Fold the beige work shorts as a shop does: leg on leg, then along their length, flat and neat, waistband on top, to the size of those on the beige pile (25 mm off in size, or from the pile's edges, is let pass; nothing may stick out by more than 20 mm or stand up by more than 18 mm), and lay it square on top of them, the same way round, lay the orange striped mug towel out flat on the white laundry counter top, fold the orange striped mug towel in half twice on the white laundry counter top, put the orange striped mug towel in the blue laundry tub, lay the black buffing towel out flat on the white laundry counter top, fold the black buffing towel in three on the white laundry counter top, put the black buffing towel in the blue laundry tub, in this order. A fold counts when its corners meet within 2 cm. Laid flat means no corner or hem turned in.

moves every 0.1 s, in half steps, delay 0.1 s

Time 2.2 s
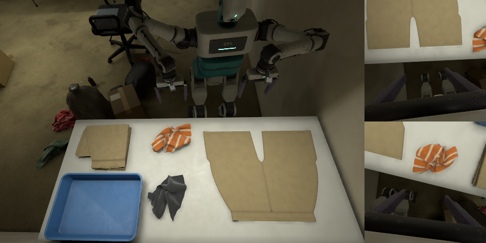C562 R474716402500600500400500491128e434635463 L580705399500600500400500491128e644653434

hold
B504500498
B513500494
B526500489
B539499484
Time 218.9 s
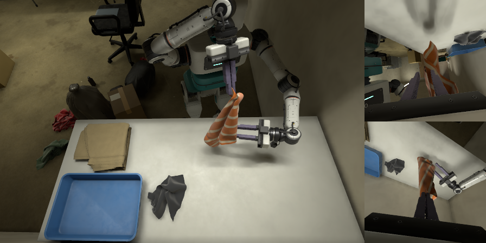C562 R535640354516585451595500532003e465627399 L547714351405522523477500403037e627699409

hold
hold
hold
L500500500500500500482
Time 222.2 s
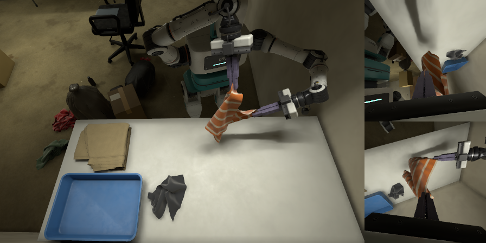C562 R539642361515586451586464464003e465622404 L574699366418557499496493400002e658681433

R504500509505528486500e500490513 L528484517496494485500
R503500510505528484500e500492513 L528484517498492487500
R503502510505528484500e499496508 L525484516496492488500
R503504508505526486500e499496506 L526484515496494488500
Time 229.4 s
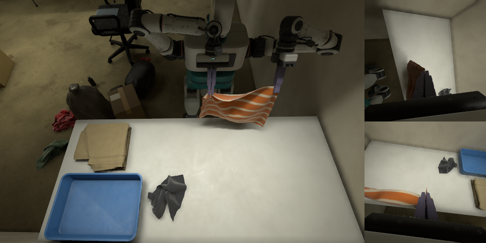C562 R521677381498587451400500504003e449619431 L594676380499587450497450413002e658655429

hold
hold
hold
hold
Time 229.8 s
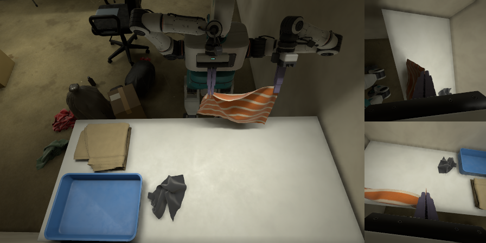C562 R521677381498587451400500504003e449619431 L594676380499587450498450413002e658656430

hold
hold
hold
hold
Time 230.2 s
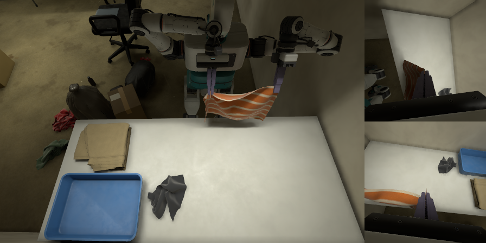C562 R521677381498587451400500504003e449619431 L594676380499587450497450413002e658656429

hold
hold
hold
hold
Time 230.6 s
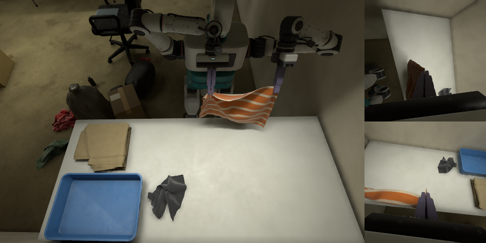C562 R521677381498587451400500504003e449619431 L594676380499587450497450413002e658656429

hold
hold
hold
hold
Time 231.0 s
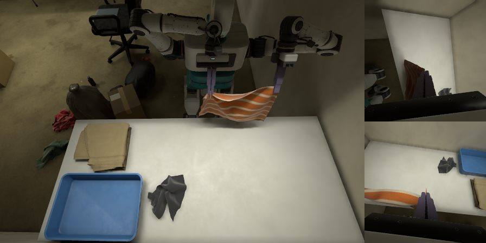C562 R521677381498587451400500504003e449619431 L594676380499587450497450413002e658656429

hold
hold
hold
hold
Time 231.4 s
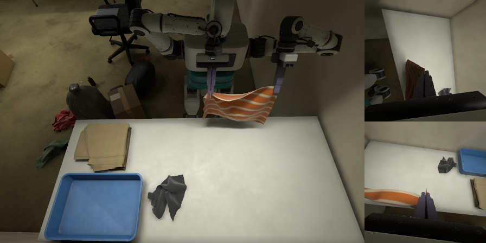C562 R521677381498587451400500504003e449619431 L594676380499587450497450413002e658656429

hold
hold
hold
hold
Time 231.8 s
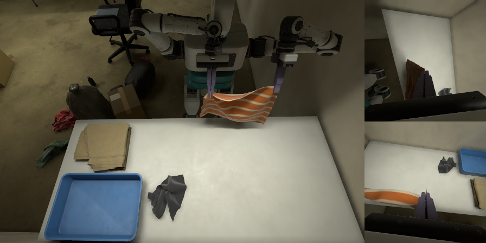C562 R521677381498587451400500504003e449619431 L594676380499587450497450413002e658656429

hold
hold
hold
hold
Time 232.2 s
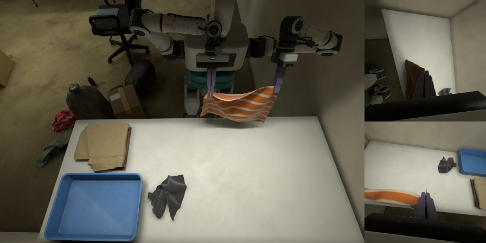C562 R521677381498587451400500504003e449619431 L594676380499587450497450413002e658656429

hold
hold
hold
hold
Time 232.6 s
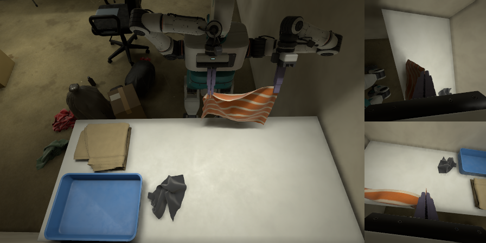C562 R521677381498587451400500504003e449619431 L594676380499587450497450413002e658656429

hold
hold
hold
hold
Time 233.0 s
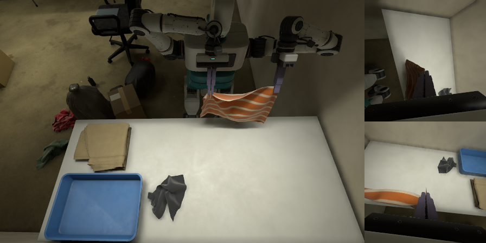C562 R521677381498587451400500504003e449619431 L594676380499587450497450413002e658656429

hold
hold
hold
hold
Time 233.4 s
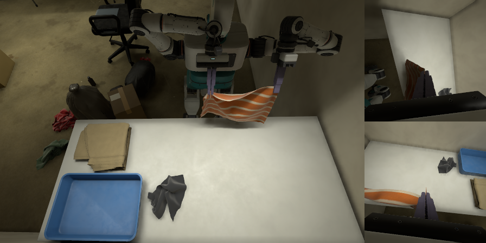C562 R521677381498587451400500504003e449619431 L594676380499587450497450413002e658656429

hold
hold
hold
hold
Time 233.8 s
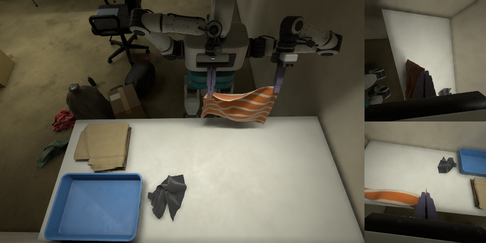C562 R521677381498587451400500504003e449619431 L594676380499587450497450413002e658656429

hold
hold
R498502501500504497500 L501502502
R500504503502510496500 L501504502503500500500
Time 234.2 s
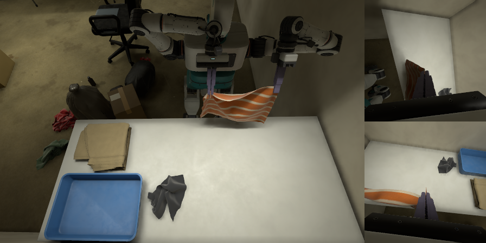C562 R521677381498587451400500504003e449619431 L594676380499587450497450413002e658656429

R498504504502514493500 L501508504
R496506505503518490500 L501510504504500499500
R498508507504520489500 L501510504504500499500
R498508507504520489500e497506492 L502510503504500499500
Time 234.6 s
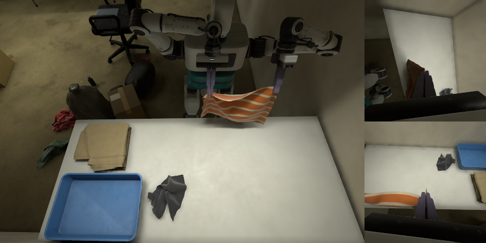C562 R521678382498588452401505514003e449618431 L594677381499588452498452412002e658656430

R496508505504518489500e492512483 L504510505504500499500
R496508505504518489500e493510488 L502510506504500499500
R496508505504520489500 L502510506504500499500
R496508505503520490500 L504510505506500501500
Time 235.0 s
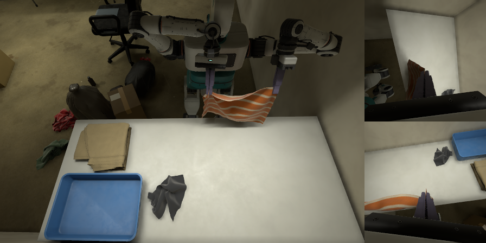C562 R520680383498590456405512529003e448620429 L595680382499589455498455411002e658657429

R496508505503520490500 L504510505506502501500
R499508506504518489500 L501510504504502499500
R499506506504514492500 L501508504503500500500
R498504504504512495500 L501506502
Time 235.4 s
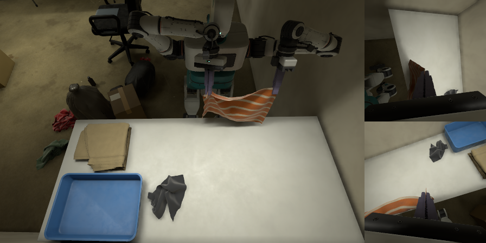C562 R520681385499591458412519543003e447620430 L595682383499591458497458409002e659658430

L501504502502500499500
L500502500502500499500
hold
hold
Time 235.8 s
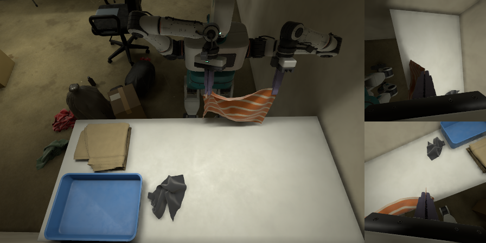C562 R519682385499591460415520548003e447620430 L596683383499591459497459409002e659658429

hold
hold
hold
hold
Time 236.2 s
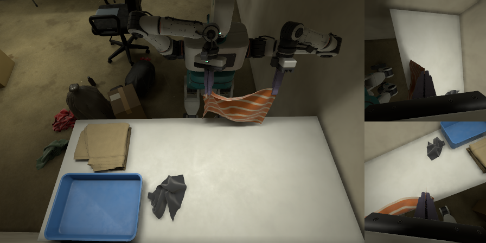C562 R519682385499591460414520548003e447620430 L596683383499591460498459409002e659658429

hold
R497512500504500499500 L504510502504500499500
R496524501507500500500 L508522501507500500500
R494532495510500500500 L508530494510500500500
R496534488512500499500 L505532486513500500500
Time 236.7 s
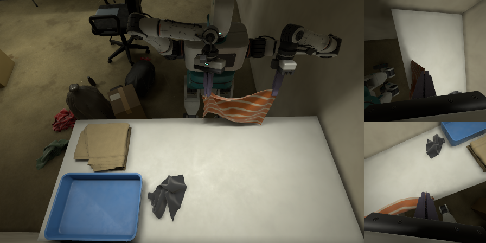C562 R519685385499593463414518548003e447621428 L597686383499593463498463407002e659659430

R497530472512500499500 L502530473513500500500
R497526460510500500500e508514474 L498526461510500500500
R498526457508500501500 L499526458507500500500
R499524458507500500500 L500524457507500500500
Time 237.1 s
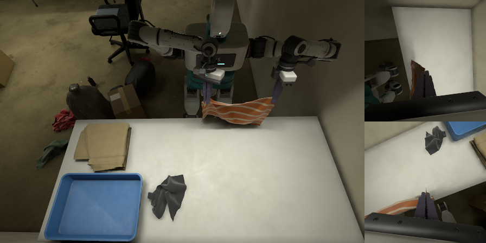C562 R518692378499596471414514550003e447625422 L597693377499596472498472404002e658661426

R500524460507500500500 L499524458507500500500
R500526460507500500500 L498526461507500500500
R500528463507500500500 L500526463506500498500e490500483
R500528463506500501500 L500526463506500501500
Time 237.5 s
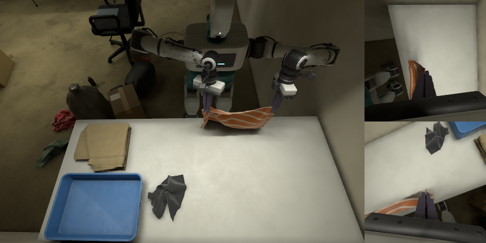C562 R518697371499597477414512550003e449629416 L597698369500597477498477403002e655663420

R499528466504500499500 L499528466506500501500
R499530466504500499500 L500532467
R499532466503498500500 L499532468503500500500
R500534467503498500500 L500532470504500499500
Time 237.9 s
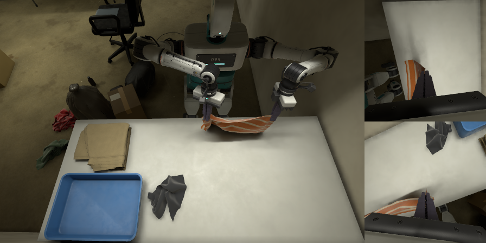C562 R517704362500598482414509551003e451634410 L597705360500598481498481402002e653664417

R500534467503498500500e511518482 L500534470
R499534468503498500500e512516483 L500536470503502500500
R500534470503498500500 L498536471503500500500
R499536468503498500500 L498534471503500500500
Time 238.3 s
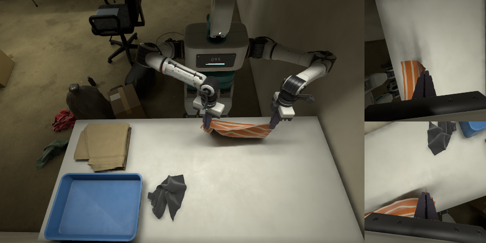C562 R517711355499599484413508550003e454638405 L596712354500599484497484401002e651666413

R498536467503498500500 L500534470503500500500
R500534467502498499500 L499534468
R500534467500496500500 L500534467
R500534467 L500534467
